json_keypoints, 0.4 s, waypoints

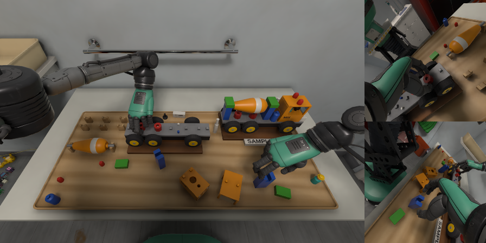R 321 -256 847, -1 -1 -100, -8 100 -1, 54, tips 15 12 124, 24 81 125, 6 81 126, -10 40 66, -21 39 59. L 501 147 834, -1 1 -100, 99 -16 -1, 31, tips 15 -24 124, 24 -70 125, 6 -70 125, -10 -41 62, -22 -40 55. Base. Head 0 43. Camera 136 0 1292, 64 0 -77, 0 -100 0
{"right": {"points": [321.9, -254.7, 966.9, 324.2, -292.7, 847.3, 318.2, -219.2, 846.6], "thumb": [14.8, 12.3, 124.1], "index": [23.9, 80.9, 125.4], "middle": [6.3, 81.2, 125.5], "ring": [-9.9, 40.1, 65.9], "little": [-21.1, 39.4, 59.3]}, "left": {"points": [502.0, 146.3, 954.1, 526.4, 143.3, 834.0, 476.0, 151.7, 834.4], "thumb": [15.1, -23.8, 124.2], "index": [23.9, -69.9, 125.1], "middle": [6.2, -69.8, 125.1], "ring": [-9.7, -40.6, 62.1], "little": [-21.8, -40.0, 55.5]}, "base": [0.0, 0.0, 0.000], "head": [0.001, 0.751]}

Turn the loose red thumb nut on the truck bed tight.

{"right": {"points": [321.9, -254.5, 966.6, 324.1, -292.6, 847.0, 318.0, -218.9, 846.3], "thumb": [14.9, 12.0, 124.1], "index": [23.8, 80.8, 125.4], "middle": [6.3, 81.3, 125.5], "ring": [-9.9, 40.0, 65.5], "little": [-20.8, 39.4, 59.4]}, "left": {"points": [502.3, 146.0, 955.3, 521.5, 163.4, 835.4, 481.8, 131.0, 835.3], "thumb": [15.0, -23.9, 124.3], "index": [23.8, -70.0, 125.1], "middle": [6.2, -70.3, 125.1], "ring": [-9.7, -40.6, 64.1], "little": [-21.8, -40.0, 57.8]}, "base": [0.0, 0.1, 0.000], "head": [0.002, 0.751]}
